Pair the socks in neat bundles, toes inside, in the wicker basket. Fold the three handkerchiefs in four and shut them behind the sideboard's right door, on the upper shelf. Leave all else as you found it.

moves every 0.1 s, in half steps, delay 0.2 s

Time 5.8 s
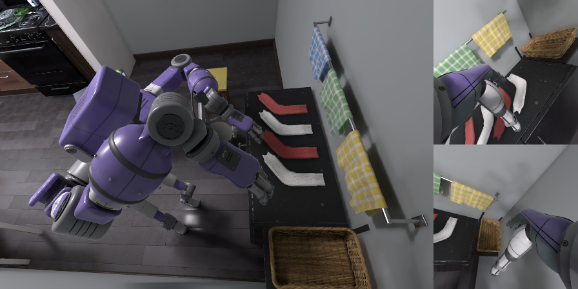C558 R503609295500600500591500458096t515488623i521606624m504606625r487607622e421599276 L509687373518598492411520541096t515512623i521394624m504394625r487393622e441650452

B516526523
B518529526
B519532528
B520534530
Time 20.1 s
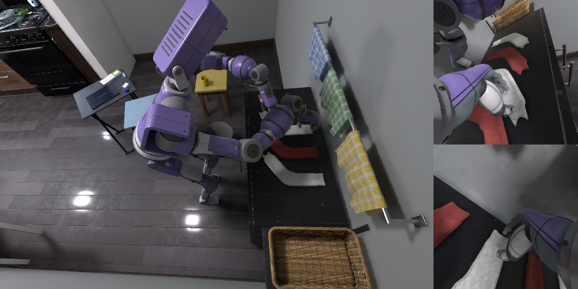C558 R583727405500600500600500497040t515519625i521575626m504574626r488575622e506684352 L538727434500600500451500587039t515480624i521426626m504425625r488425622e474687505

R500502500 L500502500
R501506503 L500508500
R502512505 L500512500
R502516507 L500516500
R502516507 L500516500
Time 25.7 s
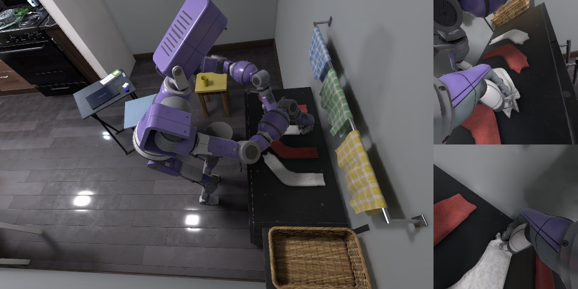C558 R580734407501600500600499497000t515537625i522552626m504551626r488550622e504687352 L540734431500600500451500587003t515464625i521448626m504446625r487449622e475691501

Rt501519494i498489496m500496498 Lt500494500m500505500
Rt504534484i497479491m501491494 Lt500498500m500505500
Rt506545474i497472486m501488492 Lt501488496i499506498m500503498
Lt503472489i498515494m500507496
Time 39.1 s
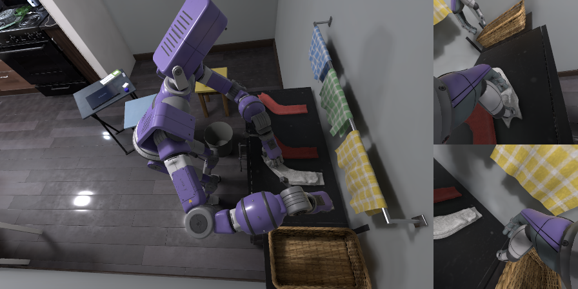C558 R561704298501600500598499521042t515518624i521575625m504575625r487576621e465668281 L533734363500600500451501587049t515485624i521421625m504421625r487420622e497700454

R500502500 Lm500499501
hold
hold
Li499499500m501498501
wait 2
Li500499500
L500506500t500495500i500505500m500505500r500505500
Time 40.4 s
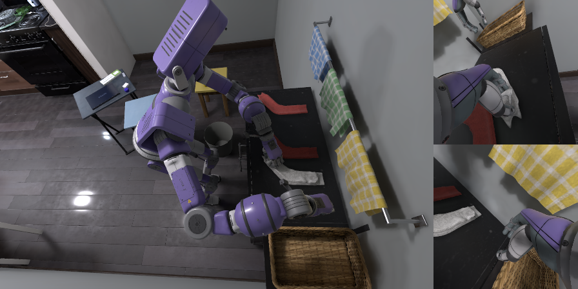C558 R561704297501600500598499521042t515518624i521575625m504575625r487576621e465668281 L533733362501600499451501587038t515480624i521426625m504427625r487427622e497700453

L501506498t500496500i500505500m500504500r500506500
L501506496t500496500i500505500m500504500r500506500
L503506497t500496500i500505500m500504501r500506500
L503506497t500496500i500505500m500504501r500506500
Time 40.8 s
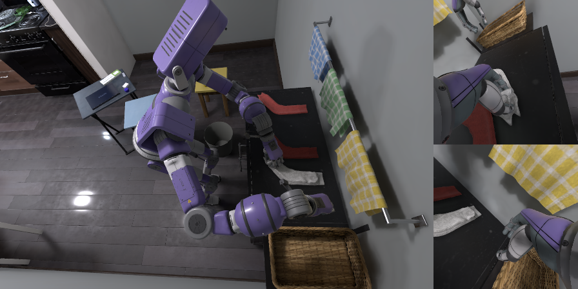C558 R561704297501600500598499521042t515518624i521575625m504575625r487576621e465668281 L534733361500600499451501587028t515476624i521432625m504433625r487435622e497700452

L501506496t500496500i500505500m500504500r500506500
L501508496t500495500i500505500m500505500r500506500
L503508497t500495500i500505500m500505500r500506500
L503506499t500495500i500505500m500504500r500506499
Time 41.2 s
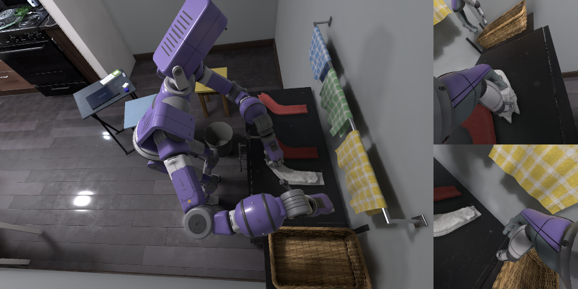C558 R561704297501600500598499521042t515518624i521575625m504575625r487576621e465668281 L535734360500600499451501587018t515471624i521438625m504438625r487442622e498700451

L503506499t500495500i500505500m500504500r500506499
L503508497t500495500i500505500m500504501r500506500
L501508496t500494500i500505500m500504501r500505500
L501506498t500494500i500505500m500504501
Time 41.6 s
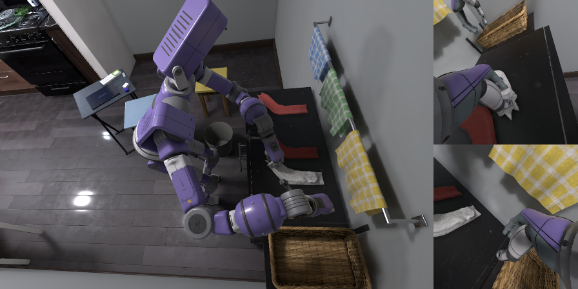C558 R561704297501600500598499521042t515518624i521575625m504575625r487576621e465668281 L535733359500600499451501587007t515466625i521444625m504444625r487450622e498699450

L501508498t500492499i500506499m500505500
Lt500494499i500507499m500505500
Lt501496499m500506500
Lt502479493i499510496m500504497
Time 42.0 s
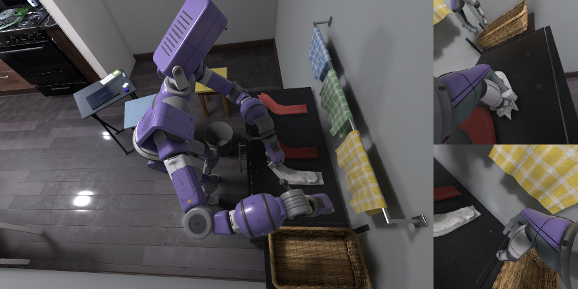C558 R561704298501600500598499521042t515518624i521575625m504575625r487576621e465668281 L536733359500600500451501587002t514465626i521448626m504449626r487453621e498699449

Lt504463484i498518492m500508495
Lt507452474i497525487m501511493
hold
hold
Lt506455474i497527486
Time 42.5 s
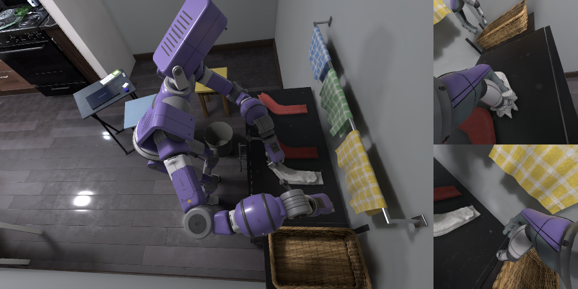C558 R561704298501600500598499521042t515518624i521575625m504575625r487576621e465668281 L535733359500600500451500587000t515462625i521448626m502451625r487453621e498699449

Lm503511494
L502500501
L503492499500496500500
L507480494500494500500m501513493
L511470489500492500500
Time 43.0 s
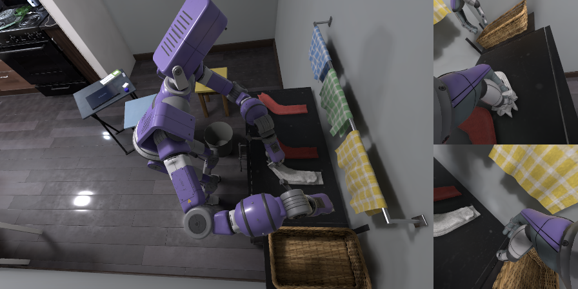C558 R561704298501600500598499521042t515518624i521575625m504575625r487576621e465668281 L536733359500600500451500587000t516461625i522447626m505450625r487453621e498699449

L517468485500490500500
L520472482500486500500
L523476479500484500500t506456475i497529486
L526480478500484500500
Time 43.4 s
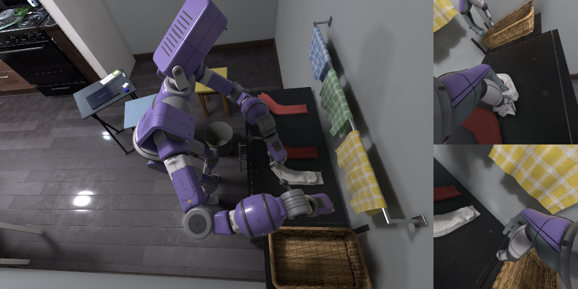C558 R561704297501600500598499521042t515518624i521575625m504575625r487576621e465668281 L539726356500600500443500582000t515460625i522447627m502452625r487453621e501696444

L528484477500482500500t506456475
L529488475500482500500i497529485e516474470
Re501492498 L523492479500484500500e519470479
L519494484501486498500e513476484
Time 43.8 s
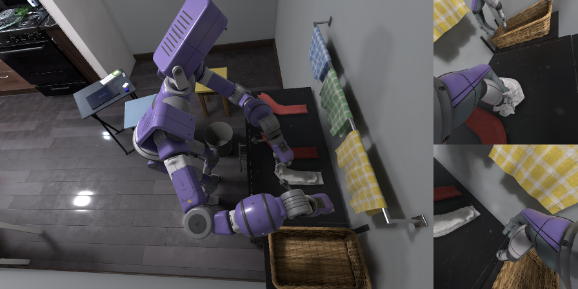C558 R561704297501600500598499521042t515518624i521575625m504575625r487576621e465668281 L545723351500600500433500574000t515459625i521447627m502452625r487453621e503692437

L513498490e507486488
L506500496
hold
hold
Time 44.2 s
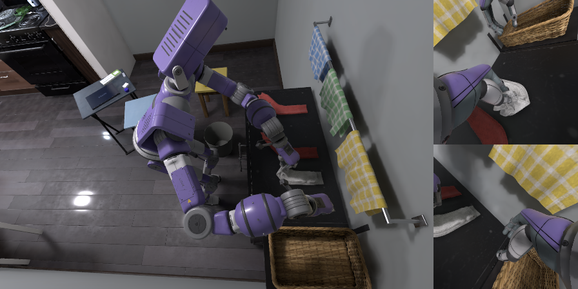C558 R561704297501600500598499521042t515518624i521575625m504575625r487576621e465667281 L548722349500600500429500570000t516458625i522446627m502452625r487453621e505689435

L505500493500494500500
L513500488500490500500e508484486
L521500480500486500500e512472479
L526502478500482500500e513468473
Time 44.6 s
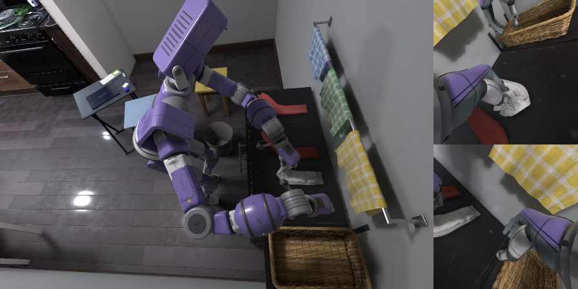C558 R561704298501600500598499521042t515518624i521575625m504575625r487576621e465667281 L549722348500600500427500568000t516458625i522446627m502452625r487453621e506687433

L527504474500480500500e510466468
L528506477500480500500e509466467
L528510477498482499500e505468465
L529514479498484499500e501472464
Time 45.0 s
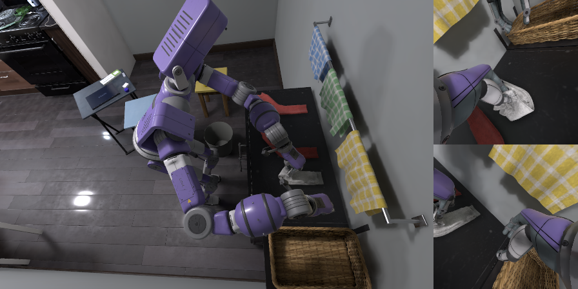C558 R561704297501600500598499521042t515518624i521575625m504575625r487576621e465667281 L556723342500600500417500556000t516458625i522446627m502452625r487453621e508680426

L526520482500484500500e497476464
L520524488500486500500e496480471
L512524492e497488480
L506520496500496500500e496494488
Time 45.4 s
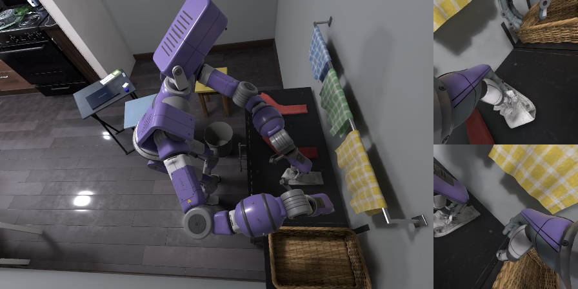C558 R561704297501600500598499521042t515518624i521575625m504575625r487576621e465667281 L561726339500600500412500547000t516458625i522446627m502452625r487453621e508675419

L503514499500496500500
hold
hold
hold
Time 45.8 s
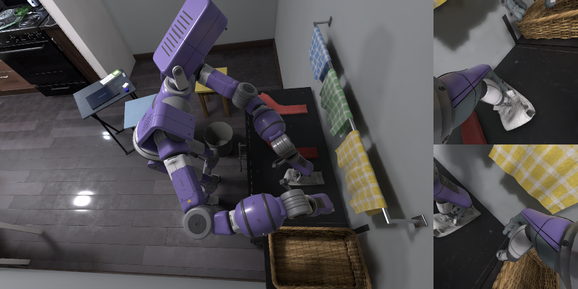C558 R561704297501600500598499521042t515518624i521575625m504575625r487576621e465667281 L562730338500600500410500544000t515458625i522446627m502452625r487453621e508674417

hold
hold
L500502500t505463480i497525488m503509495r500497501
L500504500t502485492i499506497m502498498r500491501e504494501
L500506500t500509499i499491499m501485500r500479502e504490501
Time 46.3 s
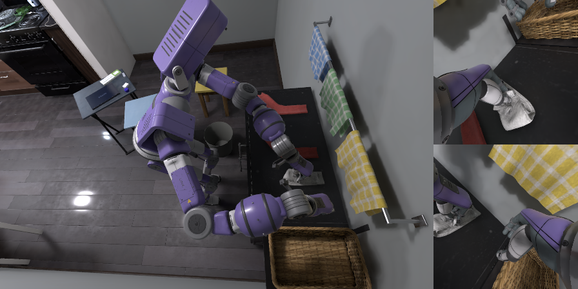C558 R561704297501600500598499521042t515518624i521575625m504575625r487576621e465667281 L562730338500600500410500544000t515458625i522446627m502452625r487453621e508674417

Lt499517500i499489499m501481501r500486500e504492501
L500504500t499520500i499486498m501482500r501492499
Lt499516500i500491499m500492500r500495499
L500504500t499511499i500497500m500499500
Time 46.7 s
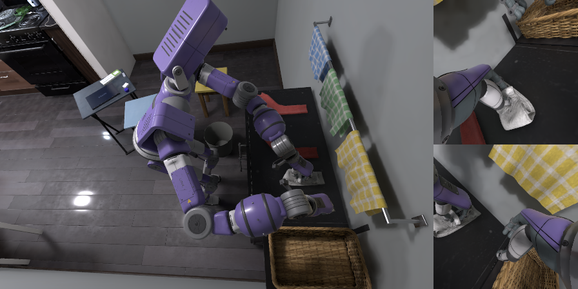C558 R561704297501600500598499521042t515518624i521575625m504575625r487576621e465667281 L562731338500600500410500544017t516468624i521437626m504435626r487436623e508672417

hold
L503502499t500493500i500501500m500500499r500502500
Lt501481498i500505499m500502499
L505500498t503470493i500511497m500505498
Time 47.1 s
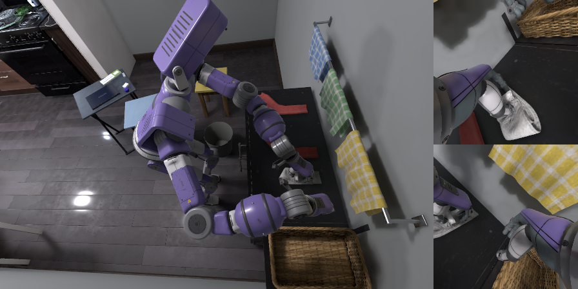C558 R561704297501600500598499521042t515518624i521575625m504575625r487576621e465667281 L562731338500600500410500544033t515479623i521431625m504431625r487432622e508673417

L505500498t503471490i499514496m500507498
L505500498t502486495i500508498r500503500
L505500498t500499500i500503499m500502500r500504500
Lt500503502i500502500m500500501
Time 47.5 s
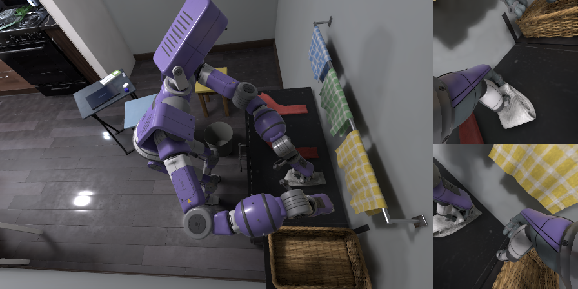C558 R561704297501600500598499521042t515518624i521575625m504575625r487576621e465667281 L563731338500600500410500544002t516455619i521438624m504437623r487435622e508672416

L503498497t500505503i500501500r500503500
L503498497t500506503i500500501m500500501
L505500498t500505502i500499501r500502500
Lt500504502
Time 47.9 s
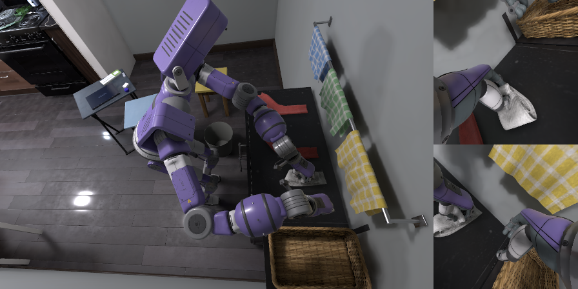C558 R561704297501600500598499521042t515518624i521575625m504575625r487576621e465667281 L564731337500600500410500544006t516459621i521439624m504437624r487439622e507672414

L503498499r500502500
L503486499t500503501
L503476499
L502470501
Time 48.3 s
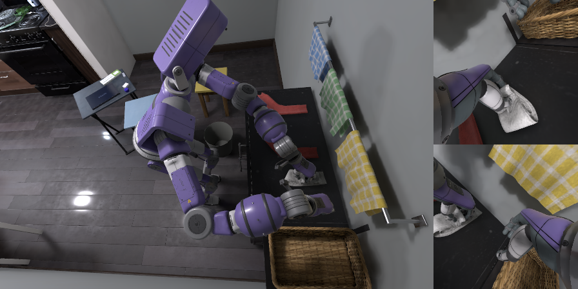C558 R561704297501600500598499521042t515518624i521575625m504575625r487576621e465667281 L565731337500600500410500544011t516463624i521437625m504437624r487441622e507671414

L500468500m500500501
L500470500
L498472499t500501500e509478505
L500482500e507480505
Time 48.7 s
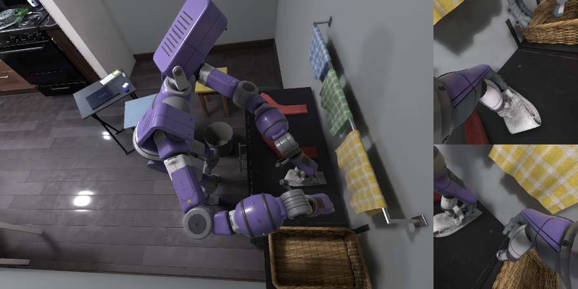C558 R561704297501600500598499521042t515518624i521575625m504575625r487576621e465667281 L565723337500600500410500544013t516465624i521437625m504437625r487441622e509669415

Li500499500r500501500
hold
Lt500508501i500495501m500496500r500491500
Lt500509501m500495500
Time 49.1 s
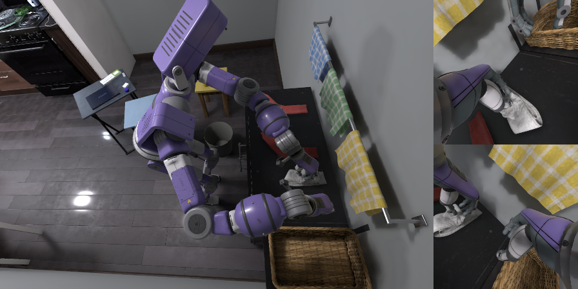C558 R561704297501600500598499521042t515518624i521575625m504575625r487576621e465667281 L565721337500600500410500544014t515466624i521437625m504437625r487442622e510666416

Li500496500r500491500
Lt500503500
hold
hold
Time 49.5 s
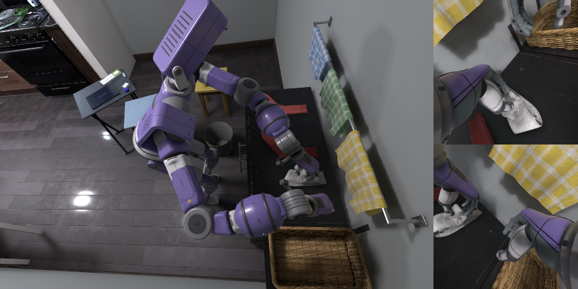C558 R561704297501600500598499521042t515518624i521575625m504575625r487576621e465667281 L565721337500600500410500544027t515474625i521432626m504432625r487432622e510666416

hold
L497482507t500505500i500496500m500495500r500496500
L495464513t500509500i500492500m500491500r500492500
L493460523e522476538
L490464532500502500500e526472549
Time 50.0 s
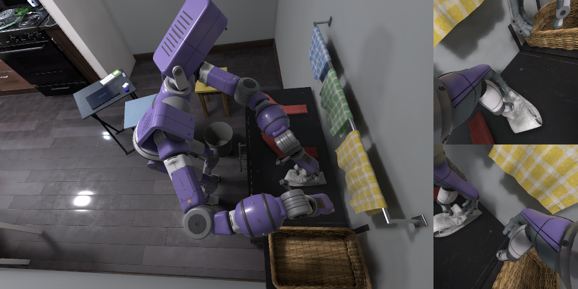C558 R561704297501600500598499521042t515518624i521575625m504575625r487576621e465667281 L564718338500600500410500544033t515477625i521429625m504429625r487429622e511665418

L487474540e524480554
L487482544500502500500e520490555
L488488549500504500500
L487488551e511508560
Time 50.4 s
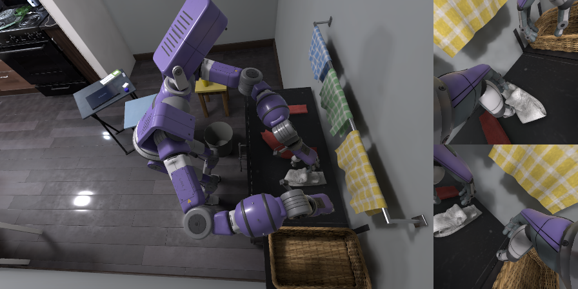C558 R561704297501600500598499521042t515518624i521575625m504575625r487576621e465667281 L561711346501600500411501545045t515483625i521424625m504423625r487423622e516661430

L486490557501504503500
L487492561
L488492568
L487494572500504500500
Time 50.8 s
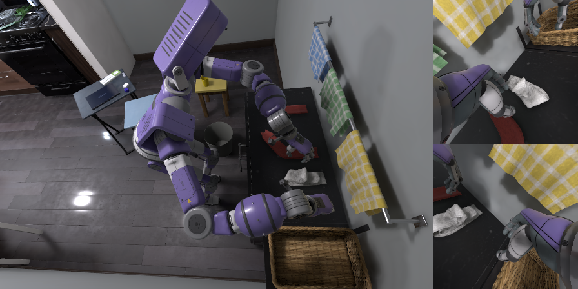C558 R561704297501600500598499521042t515518624i521575625m504575625r487576621e465667281 L559709357500600500412500547045t515483625i521424625m504423625r487423622e518662444

L487494579
L486496580501502503500e492496583
L486498585501504503500e486492585
L487498589e479496586
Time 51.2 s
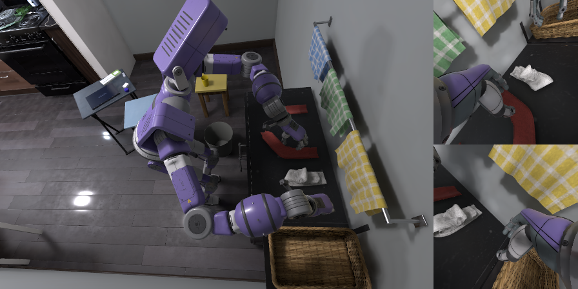C558 R561704297501600500598499521042t515518624i521575625m504575625r487576621e465667281 L555708373501600500413501549045t515483625i521424625m504423625r487423622e517662462

L487500579e477498575
L490500558500502500500e480496557
L495500530
L498500510
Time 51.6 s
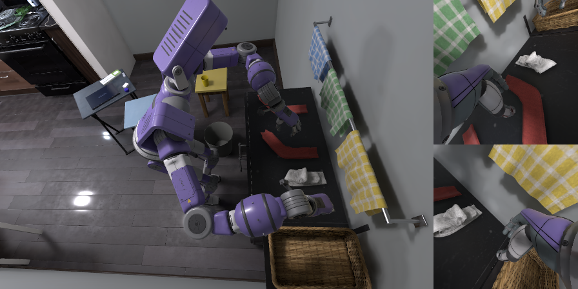C558 R561704298501600500598499521042t515518624i521575625m504575625r487576621e465667281 L552707391500600500414500551045t515483625i521424625m504423625r487423622e512661478

hold
hold
R497504514500504500500t500503500i500497500m500497500r500497500
R493510529500508500500t500505500i500495500m500495500r500495500
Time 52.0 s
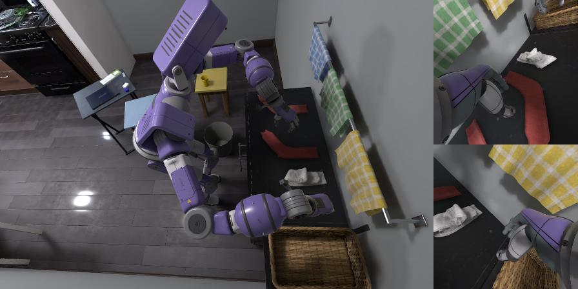C558 R561704297501600500598499521042t515518624i521575625m504575625r487576621e465667281 L551707393500600500414500551045t515483625i521424625m504423625r487423622e511661479

R490516543501512498500t500501500i500499500m500499500
R489520551501516496500t501511498i500495499m500498499
R486522557500518496500t500501500i500498500m500499500
R488524560500518496500t500506499i500496499m500497499
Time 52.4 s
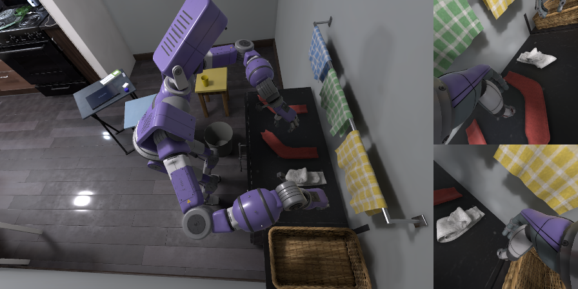C558 R558708307502600500599498510030t516526623i521570625m504572625r487571621e463668281 L551707393500600500414500551045t515483625i521424625m504423625r487423622e511661479

R488524560501518496500t501514497i499491498m500494499
R488524560501518496500t499497501i500501501m500500501
R486522563501520498500m500502501
R487520566499522497500t499490502
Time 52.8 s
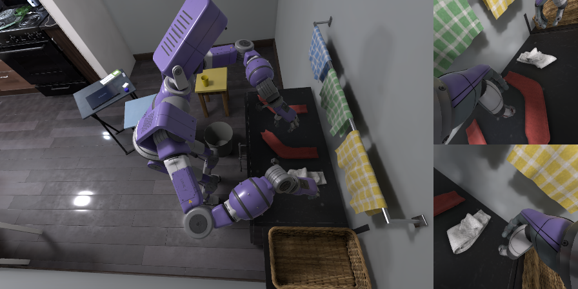C558 R555713320506600499600494497023t515530623i521567625m504569625r487571621e463673283 L551707393500600500414500551045t515483625i521424625m504423625r487423622e511661479

R484520573499522497500i500502500
R485518571500522496500
R488520564500522496500
R489524556499520497500
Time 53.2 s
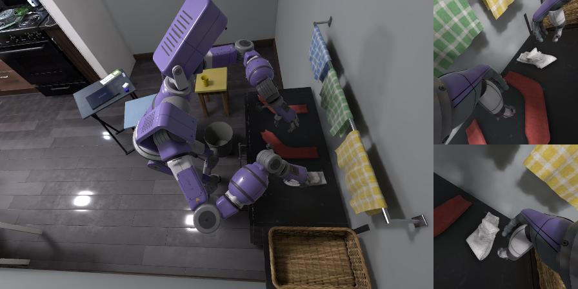C558 R552717334508600498598492482032t515523624i521570626m504571625r487571621e468683289 L551707393500600500414500551045t515483625i521424625m504423625r487423622e511661479

R494530538499518497500e518530531
R496536520501514498500
R502538507500508500500
R502538501
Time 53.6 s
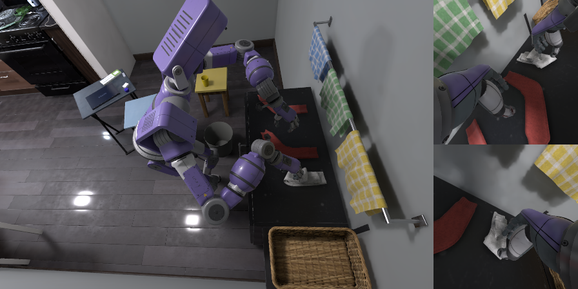C558 R550724343509599497594490468032t515523624i521570625m504571625r487571621e472690296 L551707393500600500414500551045t515483625i521424625m504423625r487423622e511661479

R502522501
hold
hold
hold
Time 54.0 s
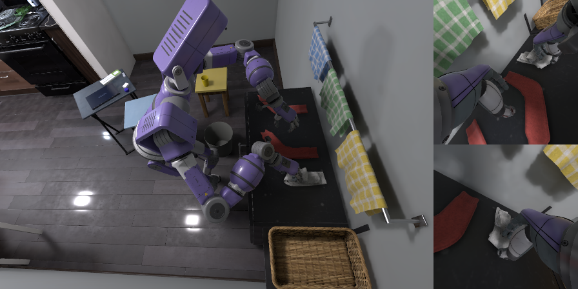C558 R551728343509599496594490467032t515523624i521570625m504571625r487571621e471692298 L551707393500600500414500551045t515483625i521424625m504423625r487423622e511661479

R499510497
R499520497
R496526499
R498524499
R498514499
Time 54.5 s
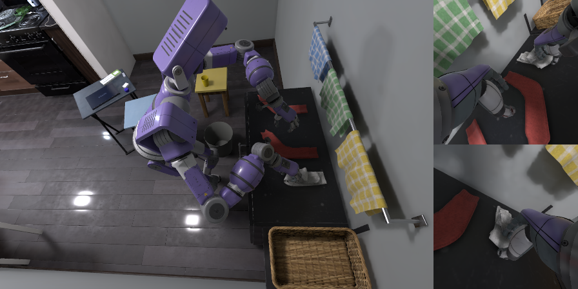C558 R550732342509600496594490467032t515523624i521570625m504571625r487571621e470693298 L551707393500600500414500551045t515483625i521424625m504423625r487423622e511661479

R498506499
hold
hold
R501504498t500505500i500496500m500497500r500496500
